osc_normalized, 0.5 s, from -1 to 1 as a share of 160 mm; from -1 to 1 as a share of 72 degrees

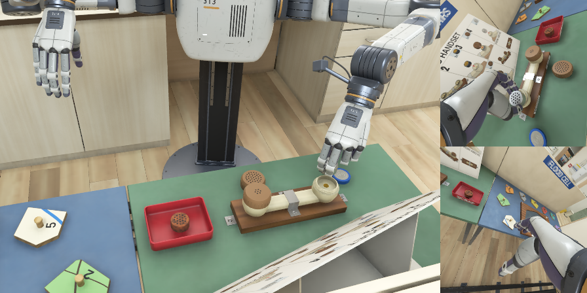R 486 -332 223, 0 0 -100, 100 0 0, 96, tips 15 -12 123, 21 106 124, 4 106 125, -13 107 122, -28 104 102. L 600 234 111, 0 0 -100, -89 45 0, 31, tips 15 -22 124, 24 -68 125, 6 -68 125, -10 -41 58, -21 -40 53. Camera 1240 -24 701, -75 2 -66, -1 100 5

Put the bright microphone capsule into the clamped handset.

[0.000, 0.000, 0.000, 0.000, 0.000, 0.000, -1.00, 0.000, 0.000, 0.000, 0.000, 0.000, 0.000, 0.000, 0.000, 0.000, 0.000, 0.000, 0.000, 0.000, 0.000, 0.000, 0.078, 0.008, -0.072, -0.002, 0.006, 0.042, 0.66, 0.000, 0.000, 0.000, 0.000, 0.000, 0.000, 0.000, -0.002, 0.006, -0.002, -0.010, -0.014, -0.003, -0.006, -0.011]
